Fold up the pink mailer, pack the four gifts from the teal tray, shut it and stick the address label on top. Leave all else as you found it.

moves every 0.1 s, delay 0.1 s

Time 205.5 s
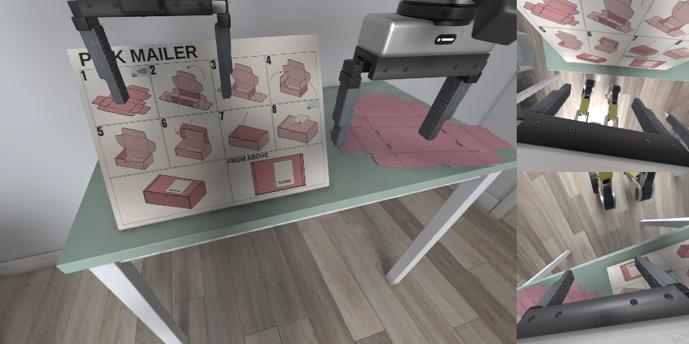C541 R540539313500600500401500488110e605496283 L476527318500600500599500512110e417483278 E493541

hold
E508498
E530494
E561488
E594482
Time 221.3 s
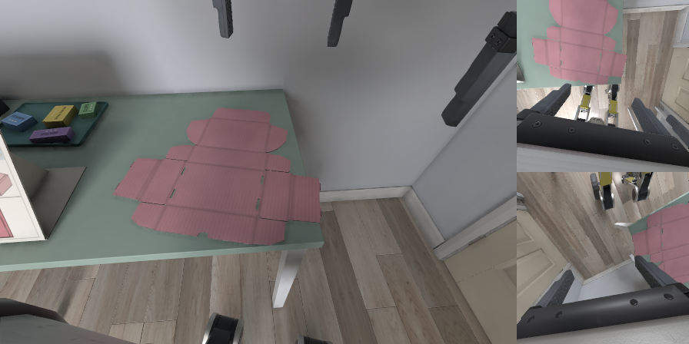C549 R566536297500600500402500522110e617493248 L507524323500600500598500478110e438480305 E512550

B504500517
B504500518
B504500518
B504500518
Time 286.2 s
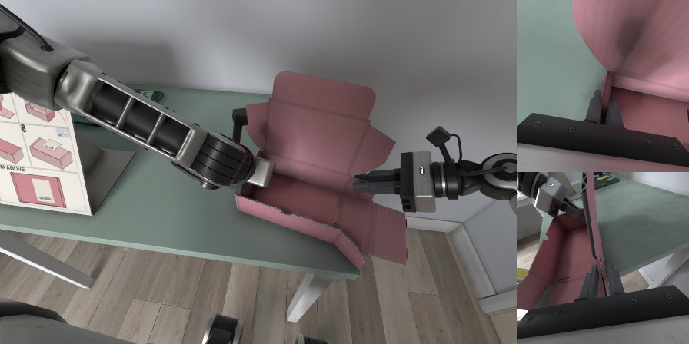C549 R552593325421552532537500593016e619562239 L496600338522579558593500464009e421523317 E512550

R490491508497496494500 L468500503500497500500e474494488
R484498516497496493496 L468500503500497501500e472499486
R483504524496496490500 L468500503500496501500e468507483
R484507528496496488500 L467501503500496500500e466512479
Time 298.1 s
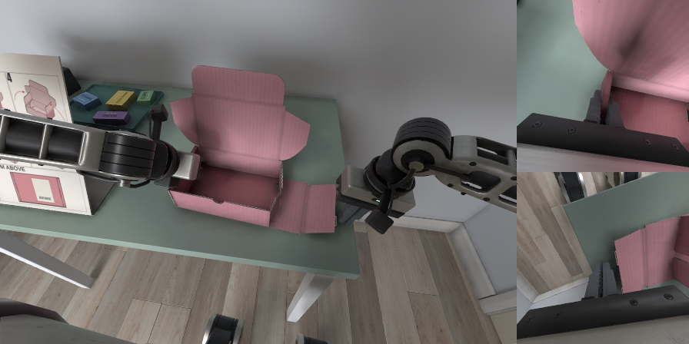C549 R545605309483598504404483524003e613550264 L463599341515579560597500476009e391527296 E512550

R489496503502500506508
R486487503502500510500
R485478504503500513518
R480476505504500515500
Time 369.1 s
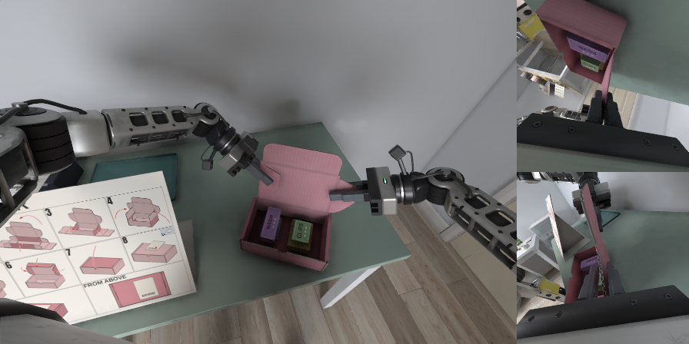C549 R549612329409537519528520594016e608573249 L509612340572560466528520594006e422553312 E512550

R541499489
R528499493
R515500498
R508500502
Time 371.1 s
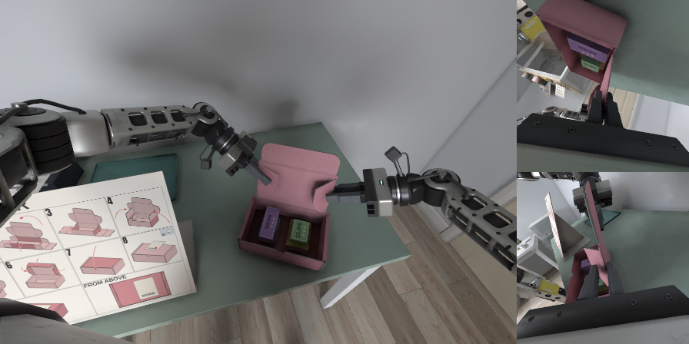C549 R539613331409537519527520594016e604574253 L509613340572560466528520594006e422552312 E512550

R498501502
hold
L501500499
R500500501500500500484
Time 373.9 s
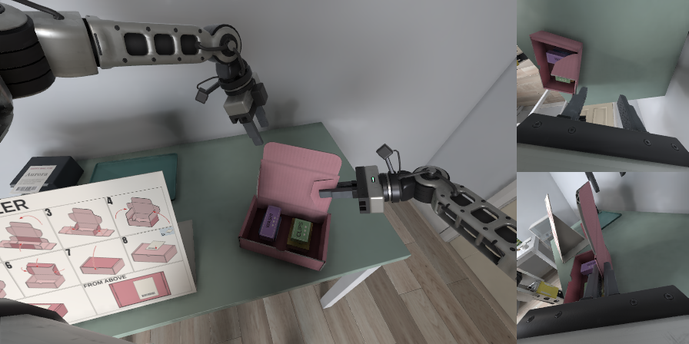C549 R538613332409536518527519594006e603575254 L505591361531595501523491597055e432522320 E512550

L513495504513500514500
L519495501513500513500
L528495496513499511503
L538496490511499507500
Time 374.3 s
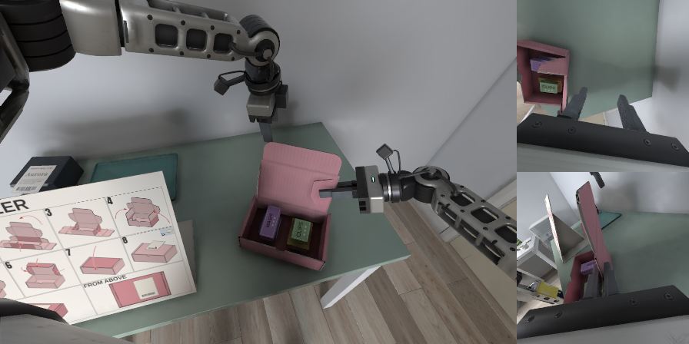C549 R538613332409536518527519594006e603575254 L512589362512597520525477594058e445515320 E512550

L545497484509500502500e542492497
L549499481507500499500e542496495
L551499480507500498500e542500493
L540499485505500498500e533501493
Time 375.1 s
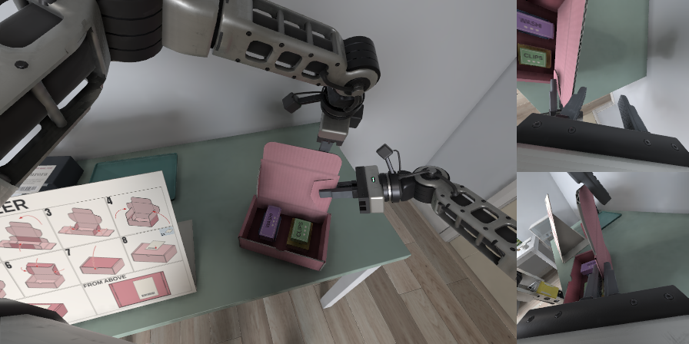C549 R538613332409536518527520594006e603575253 L540587351510593536525463589058e468513317 E512550

hold
L497501487497502501500
L494502474494503502500
L492507470490502503500
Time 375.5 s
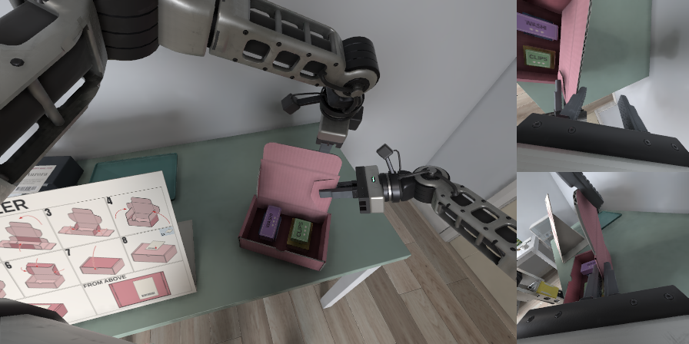C549 R538613332409536518526519595006e603575253 L538588346510594532528467590058e466512317 E512550

L492515471487501504500
L493523476487500504500
R501500502498501500514 L495528481489500504500
R502499501498503500500 L497521489493500502500
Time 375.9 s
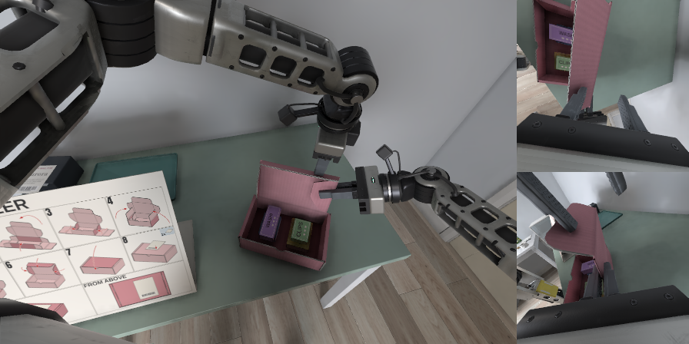C549 R538613332409537518526519595020e603575254 L536595337505599516529484594058e466517318 E512550

R504499497499504500515 L499510496
R515498491
R526497488499501500503
R534497488499500498500
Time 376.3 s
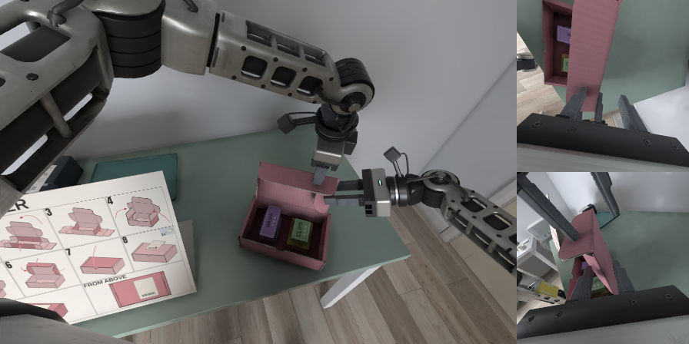C549 R544612328410537521530520593038e607573249 L535596336504599513529486595058e466518318 E512550

R535499491501499497487
R529505496505498496500
R520513502508497495477
R514519506510497494500
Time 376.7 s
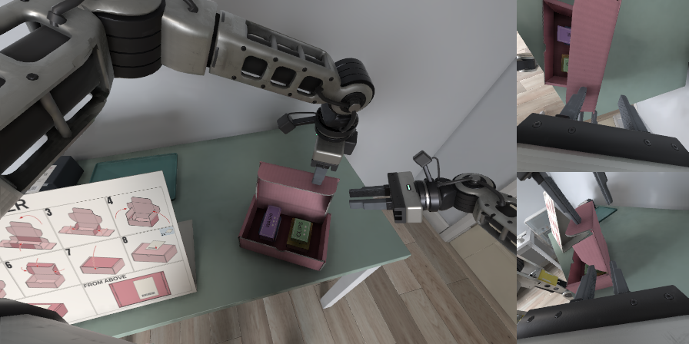C549 R556614326411541521528512595010e610571246 L535596336504599513529486595058e466518318 E512550

R510523510511496494490
R503528516508494497500
R493532520503493499500
R480528517500494500500
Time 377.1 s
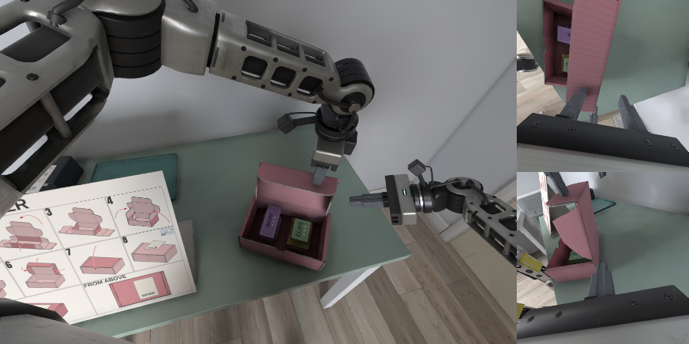C549 R558626333412543519521500598000e602575256 L535596336504599513530486595058e466518318 E512550

R470522511500495500500
R461520507500496500500
R456519505500497500500
R465514502500498500500
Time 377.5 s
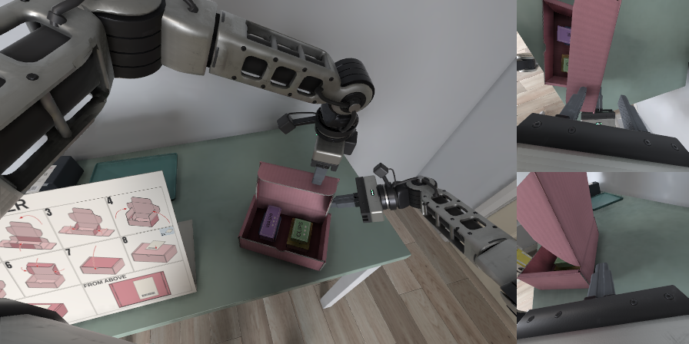C549 R542634336410542513514500599000e589578265 L535596336504599513529486595058e466518318 E512550

R479509499500499500500
R489507494
R493505491 L500503499500500500500
R498503493 L496508487496500501500
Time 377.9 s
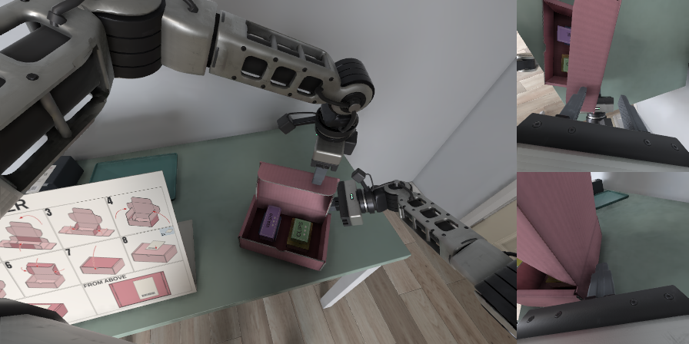C549 R535638334410542512513500599000e587580264 L535597336504599513530486595058e466518318 E512550

L493515475492500503500
L491519471489500503500
R500500500 L492523472487500504500
L493525475485500505500
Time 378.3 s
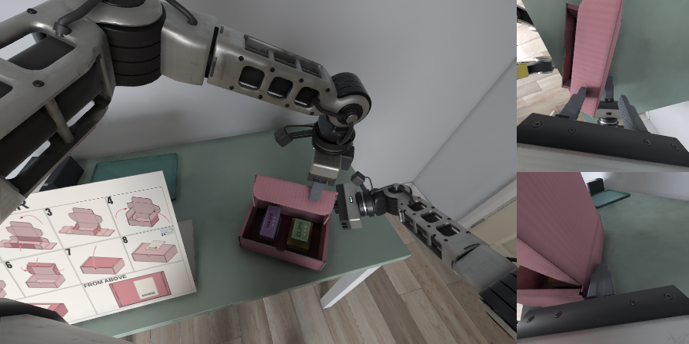C549 R535638333410542512513500599000e587580263 L532603324499600497530503595058e465523319 E512550

L493527477485500505500
L494530479486500504500
L495530483488500503500
L497520490493500502500
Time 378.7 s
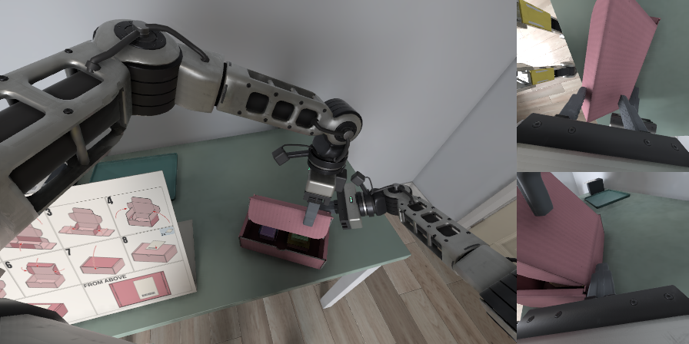C549 R535638334410543512513500599000e587580263 L529613314492597475529526592059e467533318 E512550

L499509498
hold
hold
L499509502508499498500
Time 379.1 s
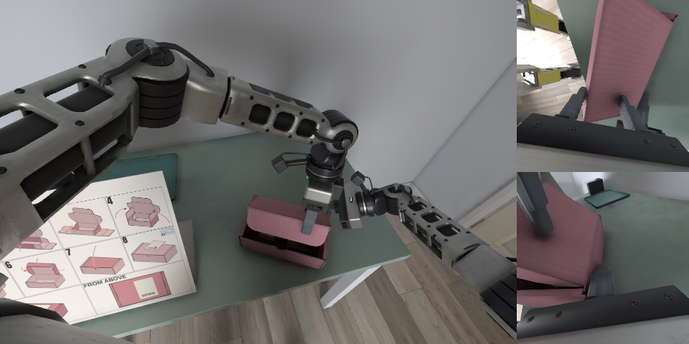C549 R535638334410542512513500599000e587580263 L528615313491596473529528591059e467535318 E512550

L498514500515498496500
L498516500517498495500
L499515500518499495500e499488501
L499515500518499495500e506487499
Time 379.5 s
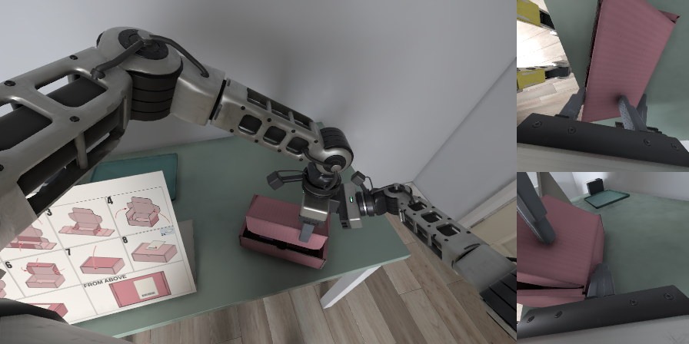C549 R535637334410542512513500599000e587580263 L528620312498600494528506596059e466531319 E512550

L499513500518499495500
L499512500518500495500
L499511499516500495515
L498508496506500498500
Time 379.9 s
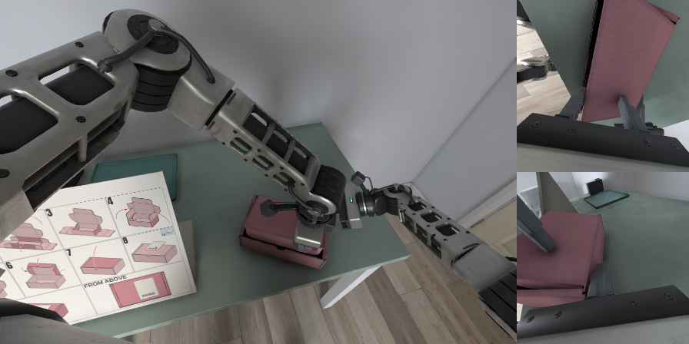C549 R535638334410542512513500599000e587580264 L527626310505598517527482594064e469528318 E512550

L498506493496500501500
L498506493493500502500
L499510495494500502500
L499511497494500502500
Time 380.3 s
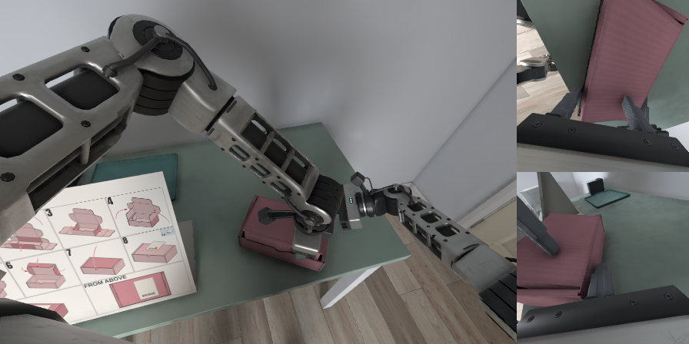C549 R535638333410542512513500599000e587580263 L526628308503599512527488595074e469531318 E512550

L499510498495500501500
L500507498
hold
hold
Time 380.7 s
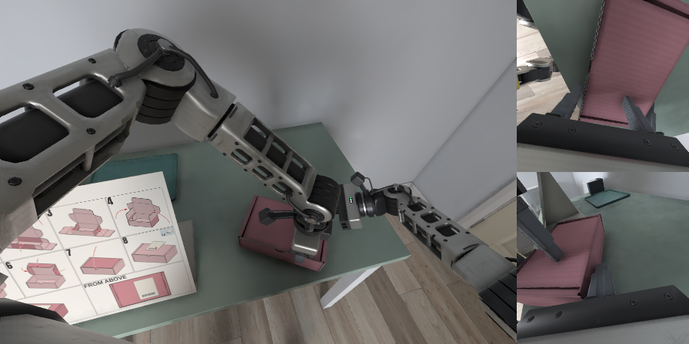C549 R535638333410542512513500599000e587580263 L526631307502600508527492596074e469533318 E512550

R502497505 L499475499497499499497
R504494509500501500500 L498449500496497498489
R507487507500502500500 L491439510493488495500
R512480501500503499500 L483444517489480493493e451470506
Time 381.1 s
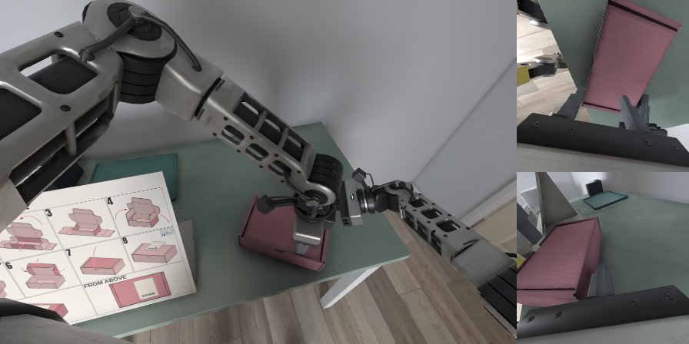C549 R536635336410542513514500599000e587579264 L524614309506600502519496598063e460523320 E512550

R522467496500505499500 L474450527488474494500
R530458492500506498510 L469457532488471498493
R541463487499507497508 L464462534488469501500
R549474483499508497512 L460466534487468502493
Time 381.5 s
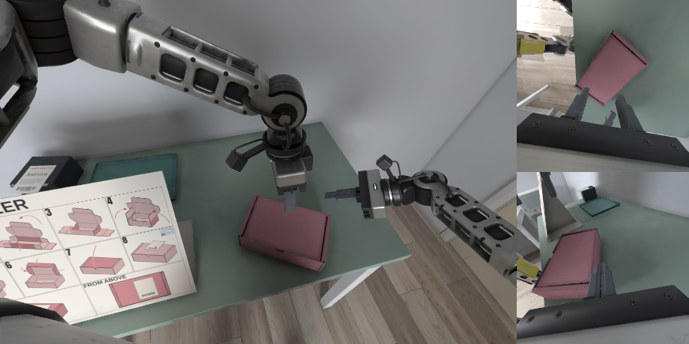C549 R549620333414546521523500597008e604574253 L512595321512599489478514597049e438515320 E512550

R554482480499508497500 L458469532485469501500
R555484480499508496506 L458470530484470500493
R555485480498508496500 L458472527483471499500
R551486481498507496500 L458472524482472497495
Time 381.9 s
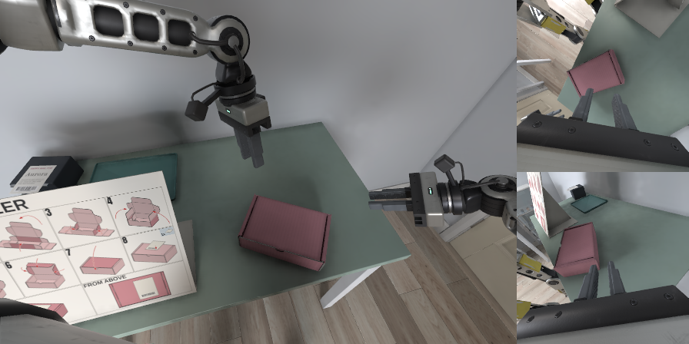C549 R573612324420551530535500594018e617565237 L494581334521594473439534571035e421514315 E512550

R531492488 L458472523481473494500
R510497496500501500500 L459471523482473491500
L460473525483474488500e472507485
L461475527485474485500e474507484
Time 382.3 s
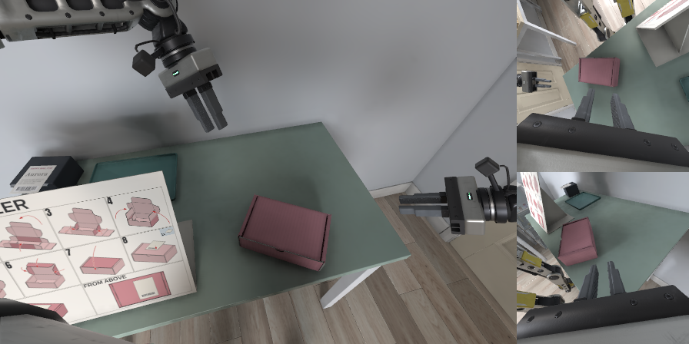C549 R581610320422553533539500592018e620561233 L476569345546580463424558530030e407517309 E512550

L464478532491474481500
L468482535497476481500
R500500500 L480489524499485488500
L493496509
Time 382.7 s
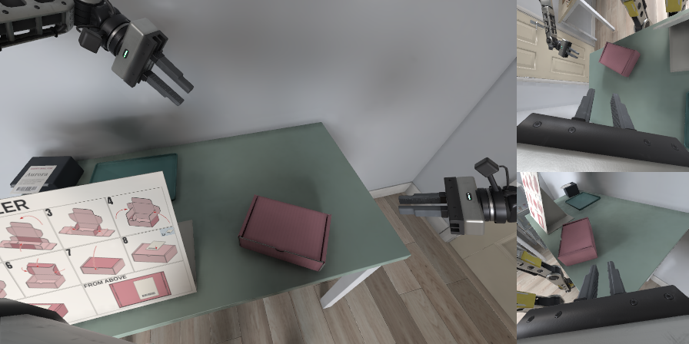C549 R581610321422553533539500592018e620562233 L463561358574563476436577501030e398521303 E512550

hold
hold
hold
hold
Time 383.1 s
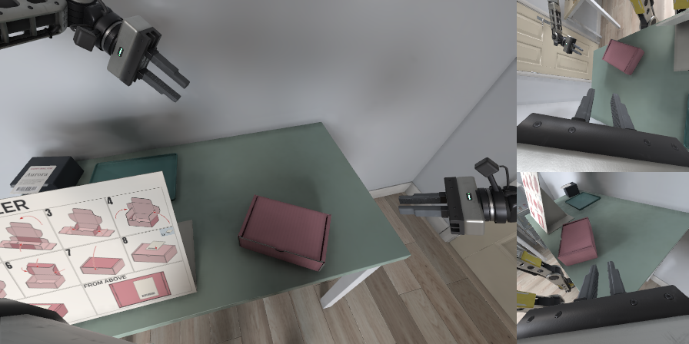C549 R581610321422553533539500592018e620562233 L463561358574562476436577501030e398521303 E512550

hold
L501500499
hold
hold
hold
